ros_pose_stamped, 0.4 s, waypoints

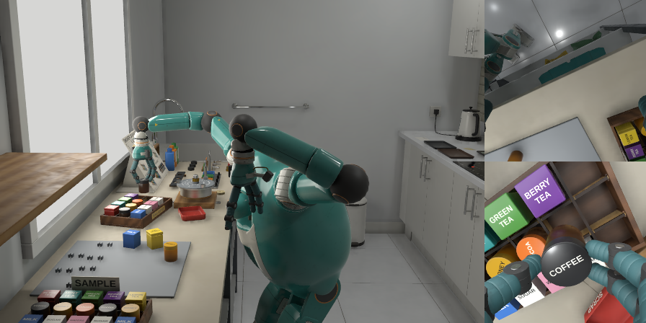R 394 -582 145, 0 1 -100, -89 -45 -1, 36, tips 0 -28 145, 12 25 146, -12 26 147. L 267 359 272, 0 0 -100, 76 65 0, 126, tips 0 75 145, 12 -74 147, -12 -74 147. Base. Camera 697 1594 722, -32 -92 -23, -95 33 0
right_pose: {position: {x: 0.3939, y: -0.5823, z: 0.1449}, orientation: {x: -0.852, y: 0.524, z: 0.003, w: 0.006}}
right_gripper: {position: 0.0364}
right_thumb: {thumb_x: 0.0000, thumb_y: -0.0277, thumb_z: 0.1452}
right_index: {index_x: 0.0115, index_y: 0.0253, index_z: 0.1465}
right_middle: {middle_x: -0.0115, middle_y: 0.0263, middle_z: 0.1468}
left_pose: {position: {x: 0.2671, y: 0.3592, z: 0.2724}, orientation: {x: -0.417, y: -0.909, z: 0.001, w: 0.002}}
left_gripper: {position: 0.1261}
left_thumb: {thumb_x: 0.0000, thumb_y: 0.0751, thumb_z: 0.1454}
left_index: {index_x: 0.0115, index_y: -0.0740, index_z: 0.1466}
left_middle: {middle_x: -0.0115, middle_y: -0.0740, middle_z: 0.1466}
base: {forward: 0.0000, left: 0.0000, turn_left: 0.000}

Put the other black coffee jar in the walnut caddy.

right_pose: {position: {x: 0.3953, y: -0.5876, z: 0.1066}, orientation: {x: -0.851, y: 0.525, z: 0.002, w: 0.003}}
right_gripper: {position: 0.0216}
right_thumb: {thumb_x: 0.0000, thumb_y: -0.0133, thumb_z: 0.1411}
right_index: {index_x: 0.0115, index_y: 0.0141, index_z: 0.1435}
right_middle: {middle_x: -0.0115, middle_y: 0.0142, middle_z: 0.1437}
left_pose: {position: {x: 0.2672, y: 0.3594, z: 0.2721}, orientation: {x: -0.417, y: -0.909, z: 0.001, w: 0.003}}
base: {forward: 0.0001, left: 0.0000, turn_left: 0.000}
